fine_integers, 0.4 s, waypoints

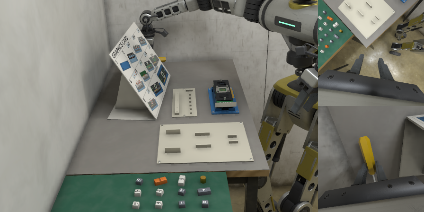R 298 -688 46, -1 0 -100, 51 86 0, 25. L 328 283 204, 20 -33 -92, -98 -6 -19, 42. Base. Camera 1094 933 722, -40 -79 -46, -87 48 -7
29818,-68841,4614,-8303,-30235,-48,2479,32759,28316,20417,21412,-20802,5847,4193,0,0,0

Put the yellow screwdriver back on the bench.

31915,-70162,1652,-8298,-30284,78,0,32749,28327,20421,21409,-20800,5844,4193,1,3,2
